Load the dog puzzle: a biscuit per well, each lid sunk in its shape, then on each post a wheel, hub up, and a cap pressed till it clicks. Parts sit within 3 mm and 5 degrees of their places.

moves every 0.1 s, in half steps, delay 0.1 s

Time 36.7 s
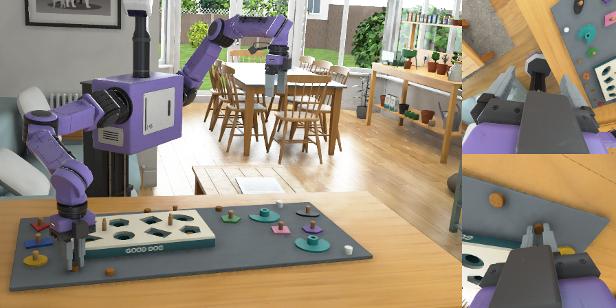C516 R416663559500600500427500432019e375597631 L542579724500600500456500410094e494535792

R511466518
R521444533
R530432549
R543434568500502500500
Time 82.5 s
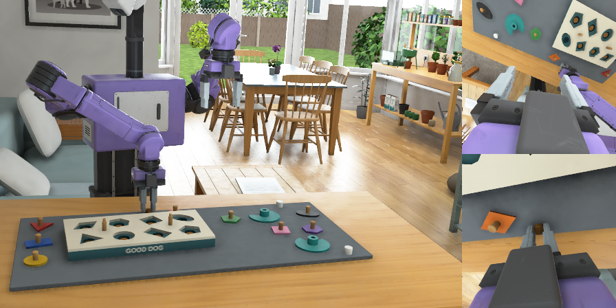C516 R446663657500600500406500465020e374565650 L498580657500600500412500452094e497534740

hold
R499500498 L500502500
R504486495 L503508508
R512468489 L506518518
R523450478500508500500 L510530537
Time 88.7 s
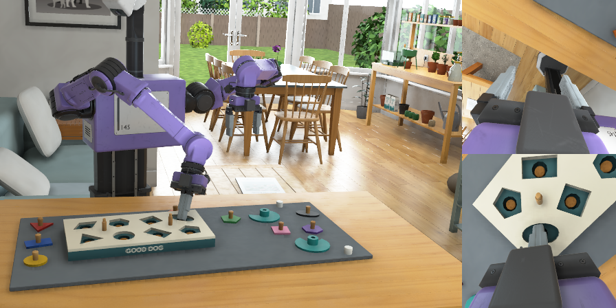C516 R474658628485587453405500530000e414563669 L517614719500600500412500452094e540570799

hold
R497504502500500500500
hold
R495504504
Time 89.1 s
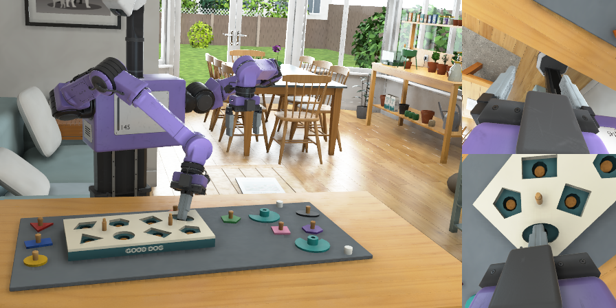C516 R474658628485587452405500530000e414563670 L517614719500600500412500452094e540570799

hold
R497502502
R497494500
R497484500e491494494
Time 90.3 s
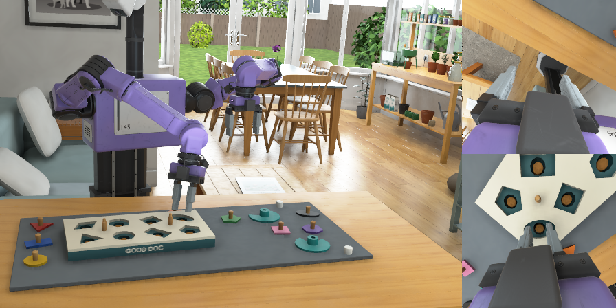C516 R474652629491596472404500530030e406562664 L517614719500600500412500452094e540570799

R503510508545500486500
R502512506539500488500
R501514502527500492500
R501514502
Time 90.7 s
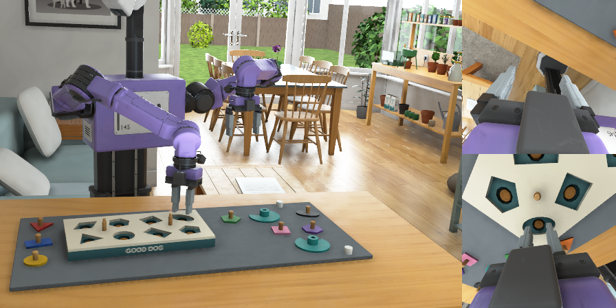C516 R474653630498600496404500530030e400568657 L517614719500600500412500452094e540570799

R501512502
hold
hold
hold
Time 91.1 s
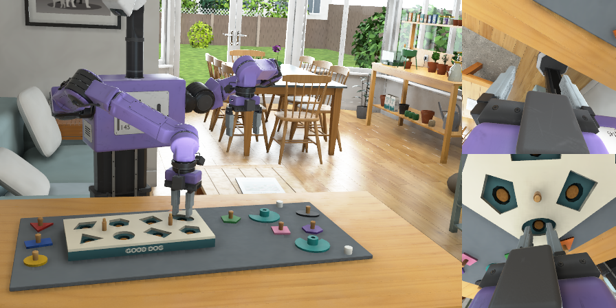C516 R474655630500600500404500529030e400571655 L517614719500600500412500452094e540570799

hold
R498492507
R495484516
R491480534500492500500
R486480551500484500500e474472499
R479486571500472500500
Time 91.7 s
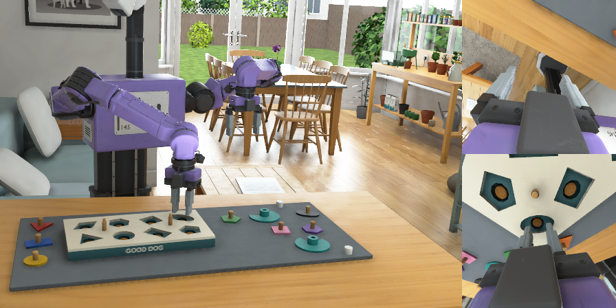C516 R474653632500600500404500529030e398569656 L517614719500600500412500452094e540570799

R475490586500464500497
R474496592500458500500
R473498590500456500500e474476502
R478502577501456502500e479488498
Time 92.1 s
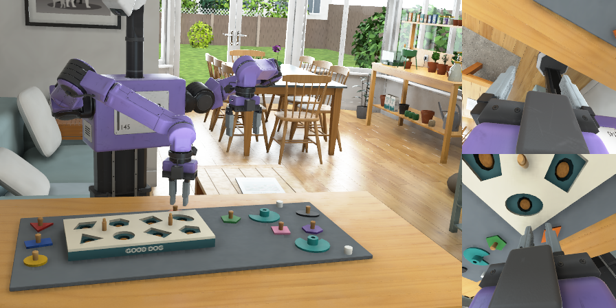C516 R470651646500600499400500509027e393562656 L517614719500600500412500452094e540570799

R483506560501458502500
R488510541501462502500
R492512526500470500500
R495514514502482499500
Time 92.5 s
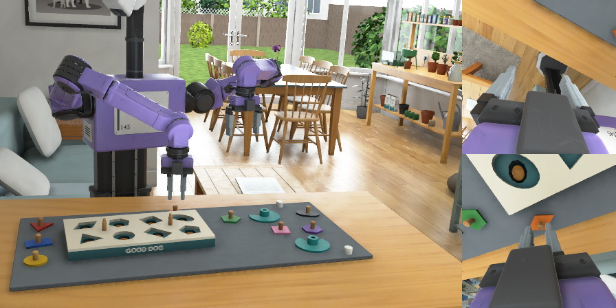C516 R467652656500600499401500486027e391562656 L517614719500600500412500452094e540570799

R498512507
hold
R500504500
hold
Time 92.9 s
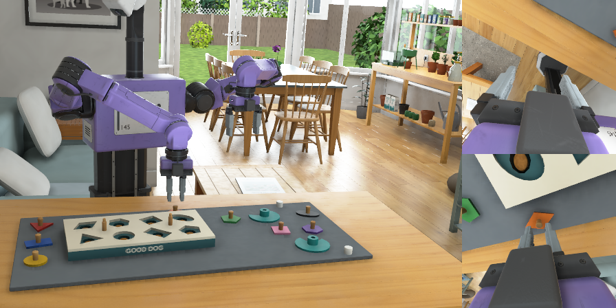C516 R467654657500600500402500480027e391563655 L517614719500600500412500452094e540570799

hold
R500516500
R500530500
R498544501e512524493
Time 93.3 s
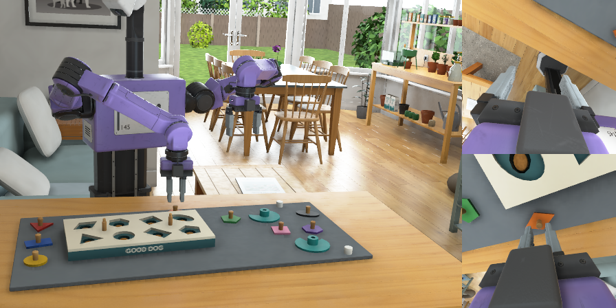C516 R467655657500600500402500480027e391563655 L517614719500600500412500452094e540570799

R500544500e512524493
R500538500e510522493
R500528500
hold
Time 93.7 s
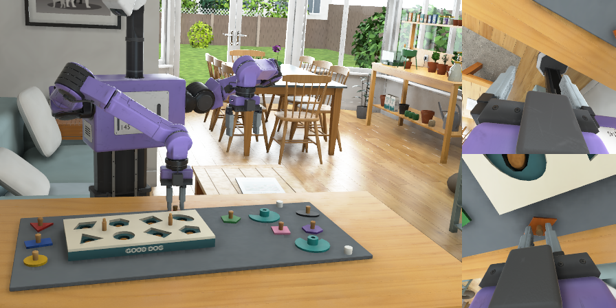C516 R467662657500600500402500480027e393567654 L517614719500600500412500452094e540570799

hold
hold
R498500501500500500473
hold
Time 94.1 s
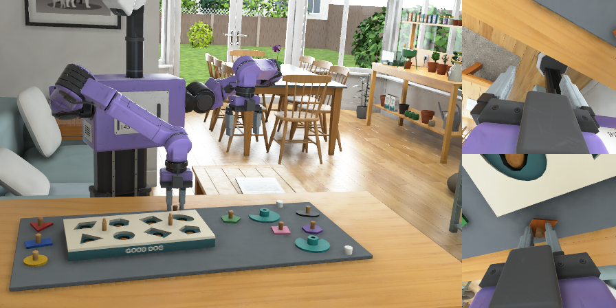C516 R467663657500600500402500480027e393567654 L517614719500600500412500452094e540570799

R500500500
hold
R500498500
R495486496
R488470491
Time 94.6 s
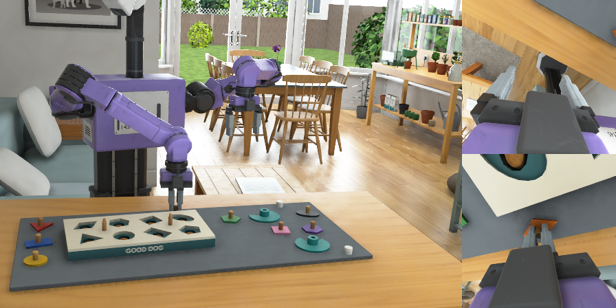C516 R467663657500600500402500480013e393567654 L517614719500600500412500452094e540570799

R477454480500496500500
R467444470500492500500e451478494
R453438458498486501500e436480491
R439440446498484501500
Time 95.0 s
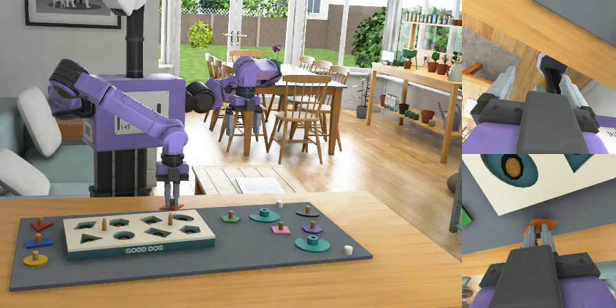C516 R463656654501600500402501478013e389564654 L517614719500600500412500452094e540570799

R421444432501482502500
R407450417501482502500e398494487
R396458408501482502500e390504487
R391466405500482503500e391512492
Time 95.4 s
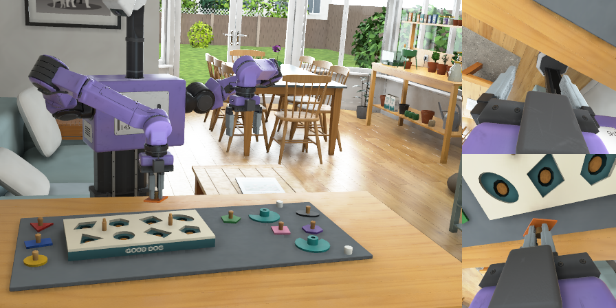C516 R449646642501600500406501467013e370562651 L517614719500600500412500452094e540570799

R389474403500480503500e398516497
R389480403500480503500e406522501
R391484402498480501500e411524505
R392492403498482501500e419528506
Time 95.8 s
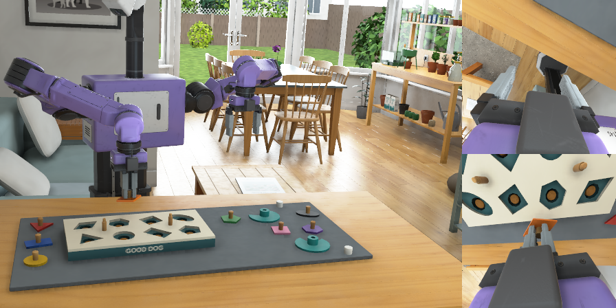C516 R432642626501600500410501457013e354565651 L517614719500600500412500452094e540570799

R401500412498482501500e434530505
R416508425501482502500e448530504
R433516441501480502500
R447522452501480502500
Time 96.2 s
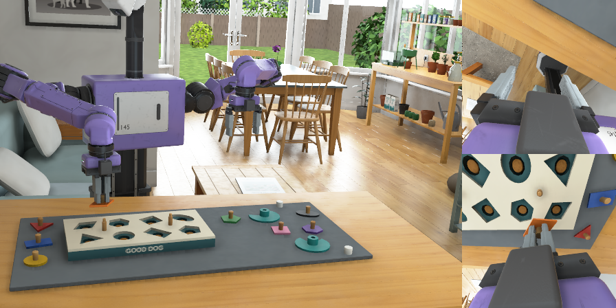C516 R417643614500600500415501448013e345570652 L516614719500600500412500452094e540570799

R460528463498482501500
R470532473498484501500
R478532481
R486530488500492500500
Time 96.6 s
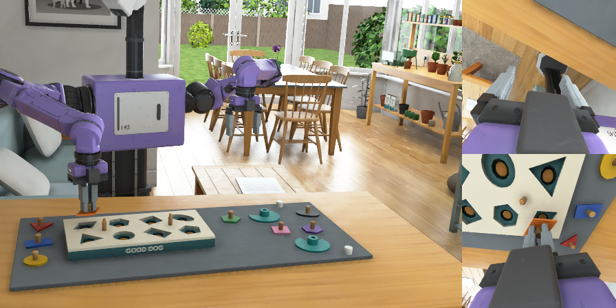C516 R411648609500600500420500440013e342573652 L517614719500600500412500452094e540570799

R492526493
R496522498
R500514500
R500508500
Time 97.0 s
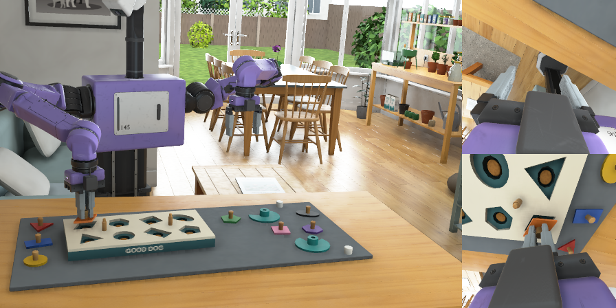C516 R410651608500600500421500439013e342574651 L517614719500600500412500452094e540570799

hold
R500502500
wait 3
R498506501
R500512503
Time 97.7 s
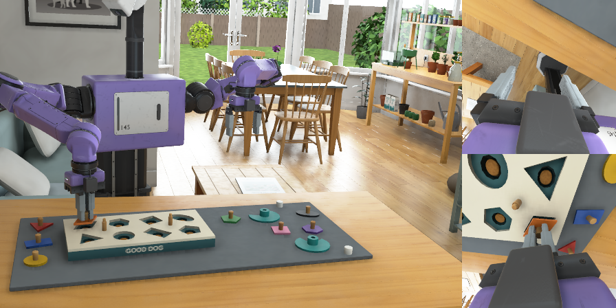C516 R410652608500600500421500439013e342575651 L517614719500600500412500452094e540570799

R500516503
R501516502
R500516500
R500514500
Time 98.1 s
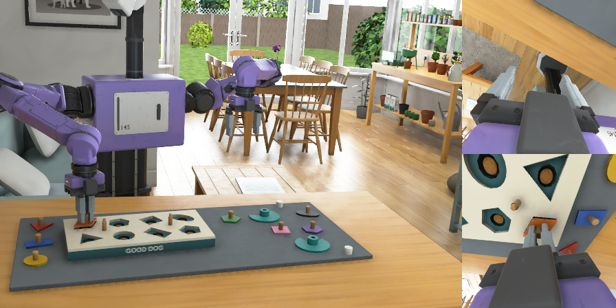C516 R410655608500600500421500439013e343575651 L517614719500600500412500452094e540570799

R500514500
R500510500
R500508500
Re494510499
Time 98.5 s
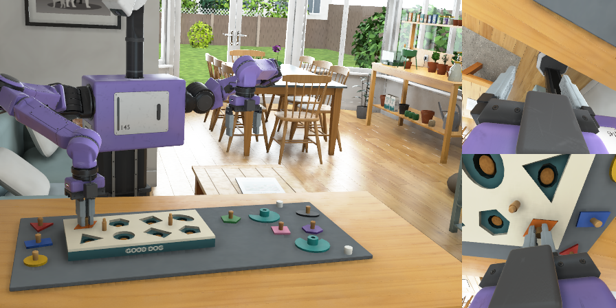C516 R410656608500600500421500439013e343576650 L517614719500600500412500452094e540570799

hold
hold
hold
hold
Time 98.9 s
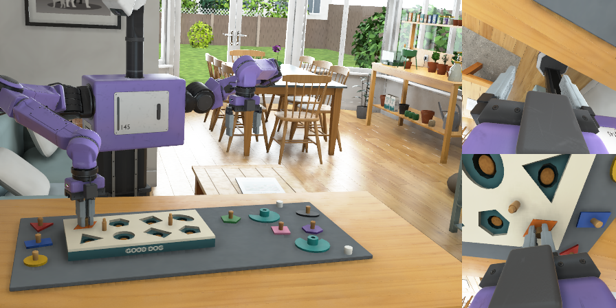C516 R410657608500600500421500439013e342577650 L517614719500600500412500452094e540570799

R500502500500502500513
hold
hold
hold
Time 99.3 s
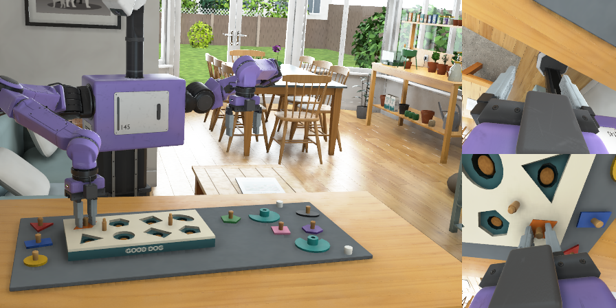C516 R410657608500600500421500439026e342577650 L517614719500600500412500452094e540570799

R500492500
R500476500
R496460501
R490452503
R478456507
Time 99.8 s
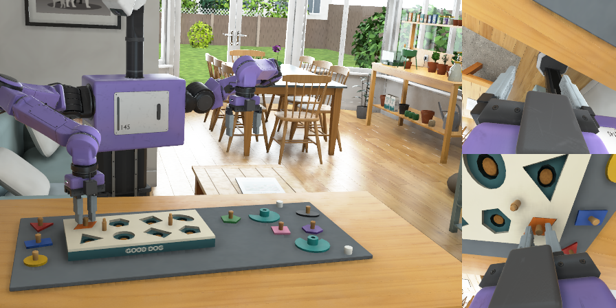C516 R410652608500600500420500439026e341575651 L517614719500600500412500452094e540570799

R464464512
R446478518
R430488523
R407498530500502500500
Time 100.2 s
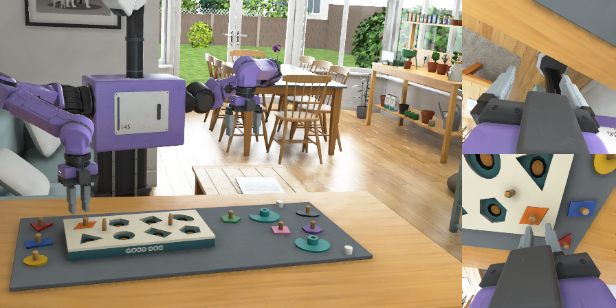C516 R403648610500600500421500439026e334575655 L517614719500600500412500452094e540570799

R388502537
R382510539
R393514538
R414520529
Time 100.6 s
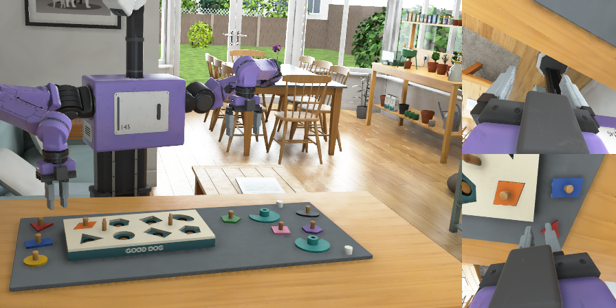C516 R385648616501600499420501440026e317583665 L517614719500600500412500452094e540570799

R437522523501502502500
R456524515
R470522510
R482520506
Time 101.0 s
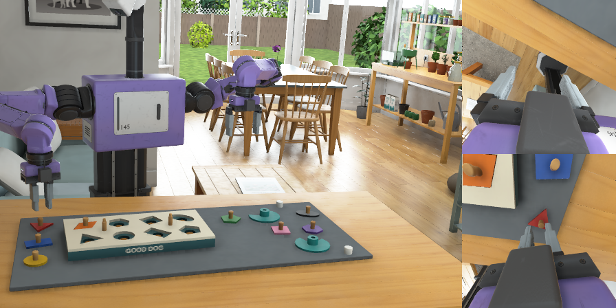C516 R377651619501600500420501441026e311589671 L517614719500600500412500452094e540570799

R490516503
R496512501
R500508500
hold
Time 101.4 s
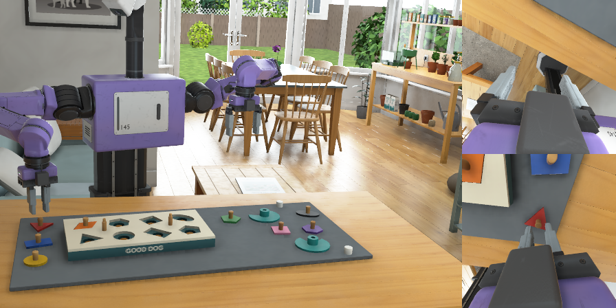C516 R375654620501600500420500441026e310591672 L517614719500600500412500452094e540570799

hold
hold
R501514502
R502530503
R502542503
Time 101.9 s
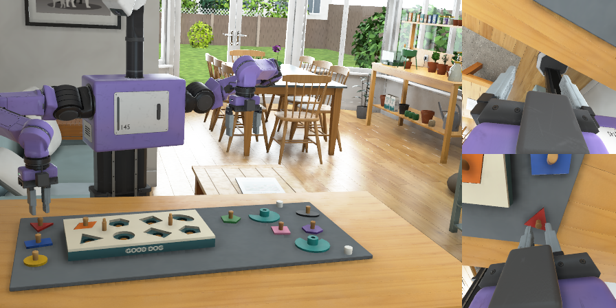C516 R376655620501600500420500441026e310591672 L517614719500600500412500452094e540570799

R502544503
R500536500
R500528500
hold
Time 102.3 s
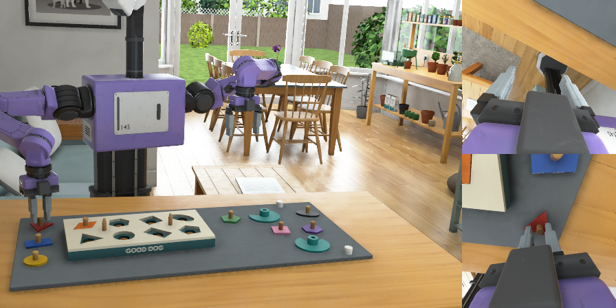C516 R376661620500600500419500441026e311591671 L517614719500600500412500452094e540570799

hold
hold
R501500502498500501474
hold
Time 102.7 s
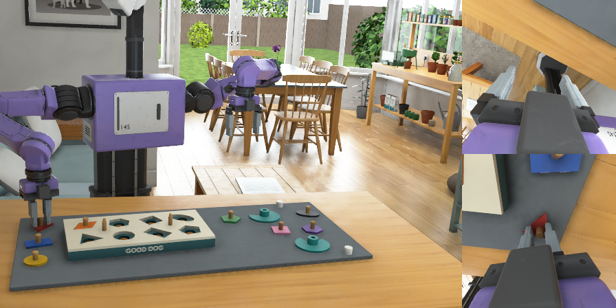C516 R376663620500600500419500441026e311591671 L517614719500600500412500452094e540570799

hold
hold
R500498500
R505486496
R513470490
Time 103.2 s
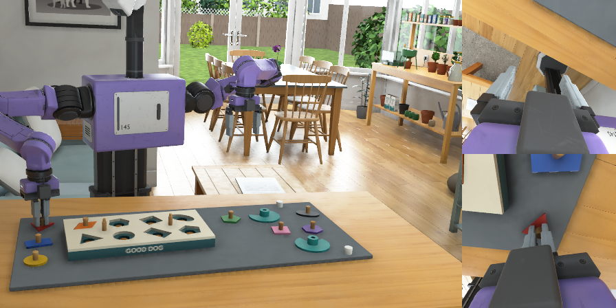C516 R376663620500600499419500441013e311591671 L517614719500600500412500452094e540570799

R524454479500504500500
R537444472502510499500e532468469
R553438460502518499500
R566438451502522499500
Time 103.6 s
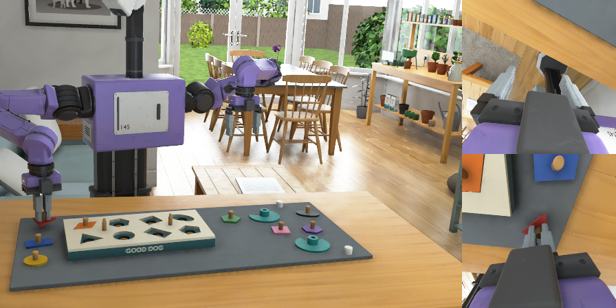C516 R380656617500600500418500443013e315586667 L517614719500600500412500452094e540570799

R583442435500524500500
R598450421500526500500
R612462413500526500500
R615474411499526498500e639460438
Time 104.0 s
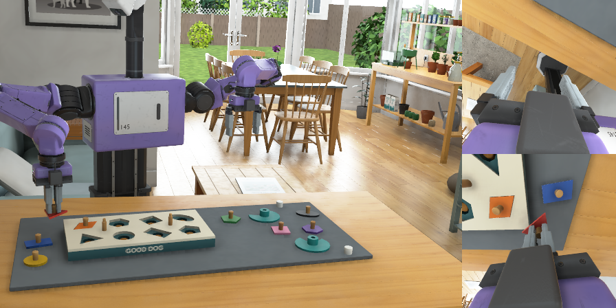C516 R390648608500600501412500453013e326577659 L516614719500600500412500452094e540570799

R607486419497526500500e630482450
R593498430496526498500
R573506445497526500500
R558512454499526498500
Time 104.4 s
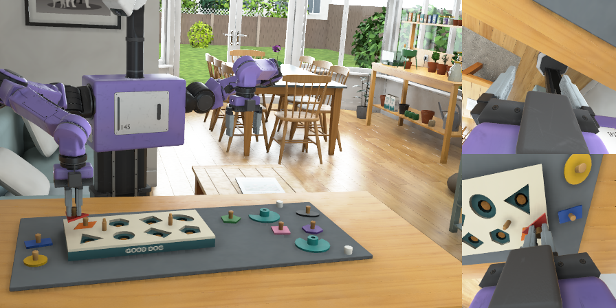C516 R409645594499600501405499468013e351573649 L517614719500600500412500452094e540570799

R544518465499524498500
R532522473499522498500
R521526482497518500500
R513524488
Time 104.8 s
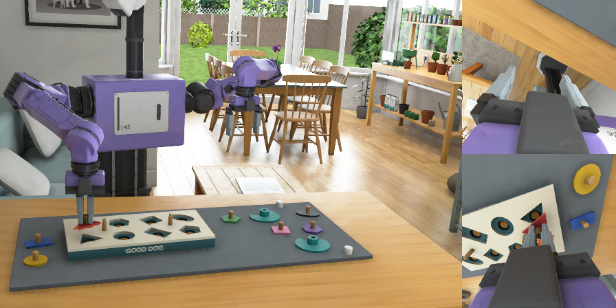C516 R416647588500600501402500480013e359574647 L517614719500600500412500452094e540570799

R505522494500506500500
R502518496
hold
R500508500
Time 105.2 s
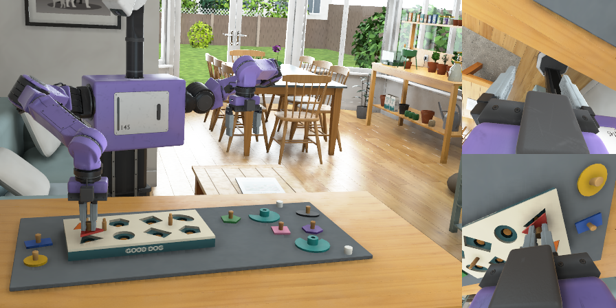C516 R418651587500600500401500485013e362576646 L517614719500600500412500452094e540570799

hold
hold
hold
R500502500
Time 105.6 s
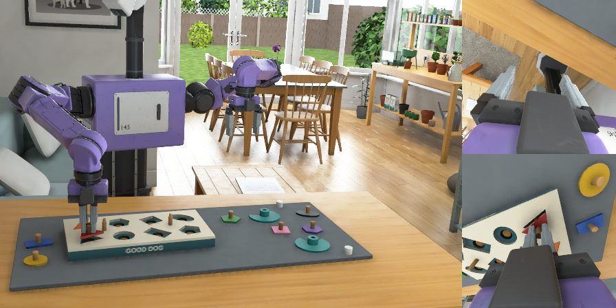C516 R418652587500600500401500485013e363576646 L517614719500600500412500452094e540570799

hold
hold
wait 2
R500504500
R499510498
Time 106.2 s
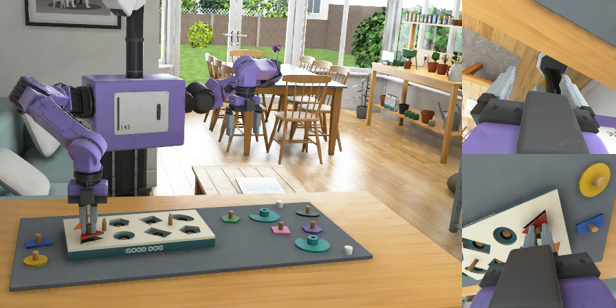C516 R418652587500600500401500485013e363576646 L517614719500600500412500452094e540570799

R499516498
R499516498
R500516500
R500514500
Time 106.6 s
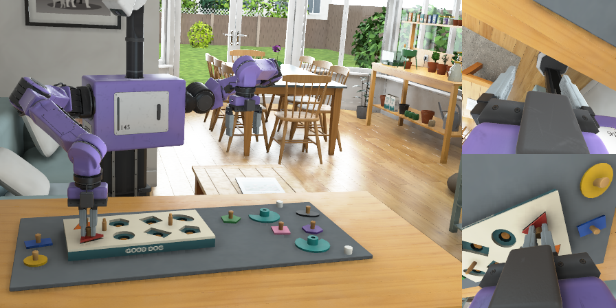C516 R418655586500600500401500485013e363577646 L517614719500600500412500452094e540570799

R498514501
R500512500
hold
R500504500
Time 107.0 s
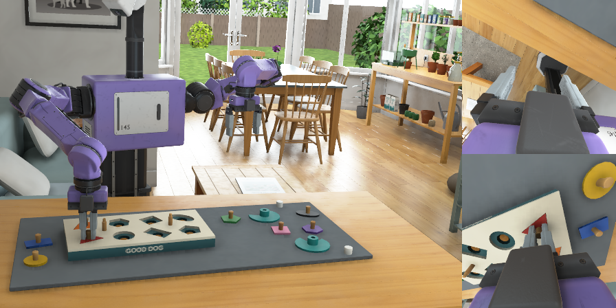C516 R418656586500600500401500485013e363578646 L517614719500600500412500452094e540570799

hold
hold
R500504500500500500513
hold
hold
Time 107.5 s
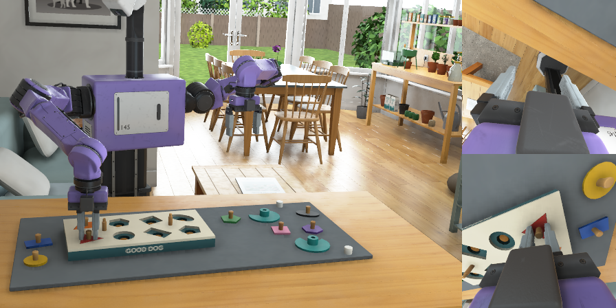C516 R418657586500600500401500485026e364578646 L517614719500600500412500452094e540570799

hold
R500492500
R500476500e492492503
R496460498e490490503
R492452496
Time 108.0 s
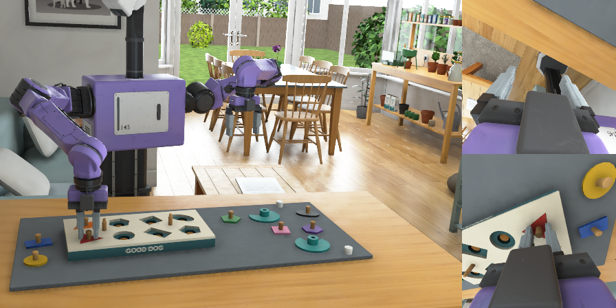C516 R418655586500600500401500485026e363578646 L517614719500600500412500452094e540570799

R482456489
R472464479
R459476468500498500500
R444488459
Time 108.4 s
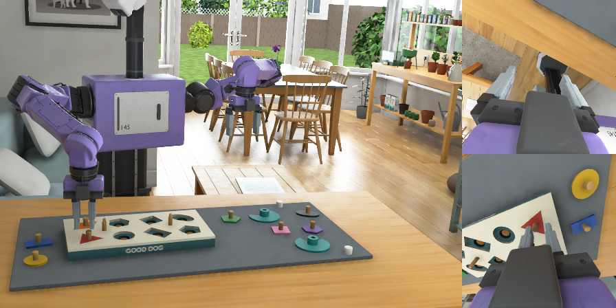C516 R414648584500600500401500484026e361576646 L517614719500600500412500452094e540570799

R429498449
R409504436500498500500
R405510434500498500500
R413514438
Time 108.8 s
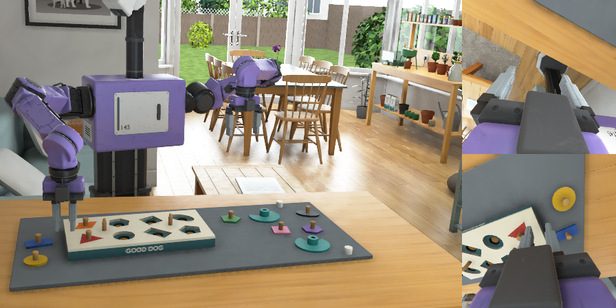C516 R404648576500600500401500483026e360577646 L517614719500600500412500452094e540570799

R431518452
R451520464498498501500
R466520475498498501500
R478522484
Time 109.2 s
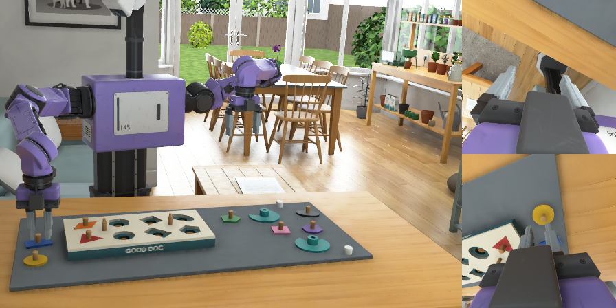C516 R392650568500600500402500482026e360582645 L517614719500600500412500452094e540570799

R487520490
R494518495
R498512497
hold
